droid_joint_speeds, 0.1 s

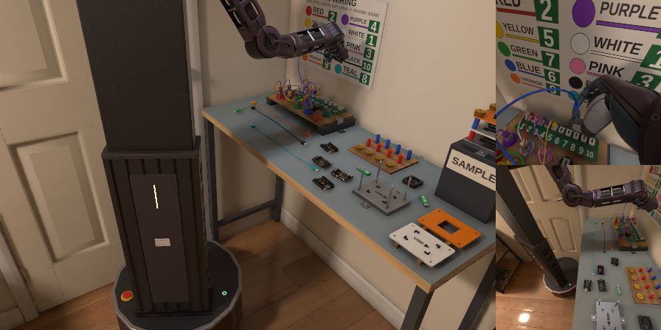R joints -5 26 60 75 51 -52 1, 335 -597 1034, 54 21 -81, 47 -88 9, 3, tips 15 28 90, 16 48 92, 5 38 53, -8 36 47, -18 35 43. Torso joints 926. Base. Camera -1058 -228 1446, 85 -4 -53, -4 -100 1

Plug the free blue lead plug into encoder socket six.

[0.36, 0.34, -0.15, -0.59, 0.10, -0.13, 0.08, 1.00, 0.000, 0.000, 0.000, 0.000, 0.000, 0.000, 0.000, 0.000, 0.000, 0.000, 0.000, 0.000, 0.000, 0.000, 0.000, 0.000, 0.000, 0.000, 0.00]
